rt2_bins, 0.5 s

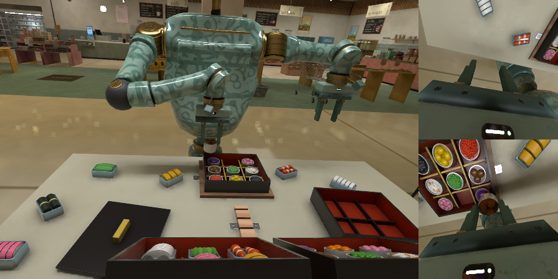R 318 -9 118, 0 0 -100, -1 -100 0, 44. L 289 398 209, 0 0 -100, 0 -100 0, 52. Base. Camera 1019 -78 447, -90 8 -42, 6 100 7

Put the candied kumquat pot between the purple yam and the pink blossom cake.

0 131 185 100 127 129 127 158 128 128 128 128 128 128 135 128 128 128
